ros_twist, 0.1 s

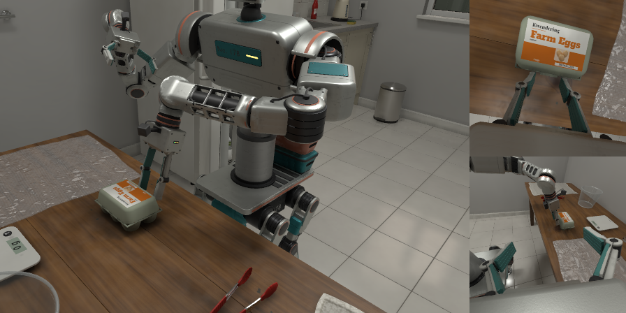R 446 -206 288, 30 86 -41, 94 -19 29, 144. L 635 130 53, 35 0 -94, 0 -100 0, 56. Camera 1125 868 602, -66 -59 -45, -68 73 5

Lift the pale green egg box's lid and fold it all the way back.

right_twist: {linear: {x: 0.000, y: 0.000, z: 0.000}, angular: {x: 0.00, y: 0.00, z: 0.00}}
right_gripper: {position: 0.144}
left_twist: {linear: {x: 0.000, y: 0.000, z: 0.000}, angular: {x: 0.00, y: 0.00, z: 0.00}}
left_gripper: {position: 0.056}
